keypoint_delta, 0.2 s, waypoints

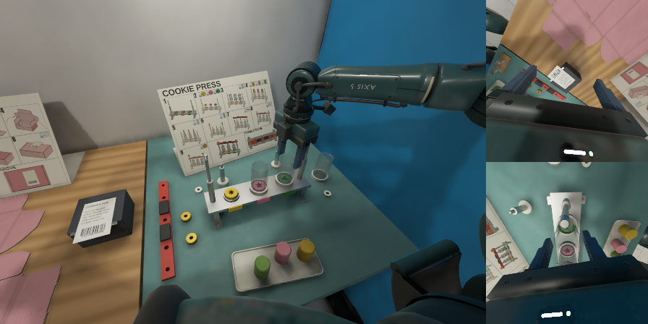R 128 353 423, 0 100 0, 50 0 -86, 58. L -452 215 186, 0 100 0, -74 0 67, 110. Base. Head -19 41. Camera 510, 0 66 75, 100 0 0

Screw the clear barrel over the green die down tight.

R500500500496500498502500502 L500500500 B500500500 E499500
